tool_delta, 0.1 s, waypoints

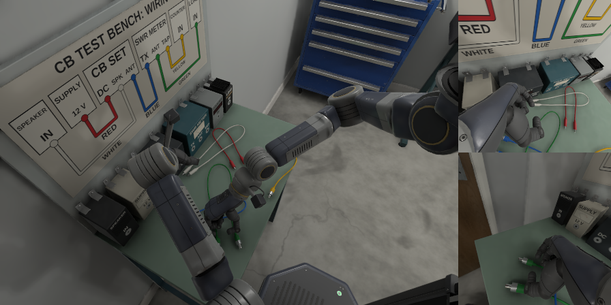R -27 720 252, 4 89 -45, -99 -3 -13, 18, tips 17 23 106, 17 67 108, 6 44 74, -10 40 66, -21 39 60. L -112 583 416, 56 74 37, 79 -34 -51, 11, tips 17 -28 106, 18 -66 108, 6 -43 74, -10 -40 66, -21 -39 60. Base. Camera 1602, 0 80 60, 100 1 0

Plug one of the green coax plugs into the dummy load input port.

R498500500503500501496t500504500i500499500m500500501r500500500l500500500 L500500500500500500501t500501500i499500500m500500501r500501500l500500499 B500500500
